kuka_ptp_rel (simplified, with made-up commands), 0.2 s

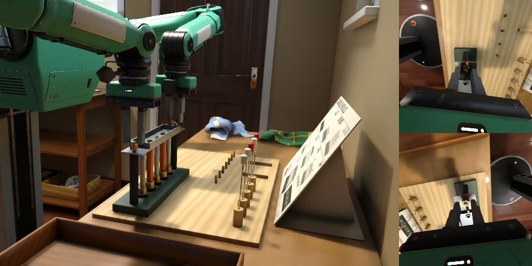R joints 105 52 -108 131 -88 80 -13, 429 -205 189, 1 0 -100, -100 0 -1, 23. L joints 105 29 -106 124 -85 75 -7, 428 64 189, 0 0 -100, 99 -17 0, 23. Torso joints 644. Base. Camera 778 -922 387, -26 94 -22, 96 28 4

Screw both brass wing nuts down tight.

R: PTP_REL {A1 0.12, A2 -0.05, A3 0.03, A4 -0.22, A5 0.72, A6 0.22, A7 14.72}
R: GRIP(13.5)
L: PTP_REL {A1 -0.02, A2 0.07, A3 0.35, A4 -0.06, A5 0.26, A6 0.30, A7 -17.86}
L: GRIP(12.9)
SET_torso({t1 -1.7})
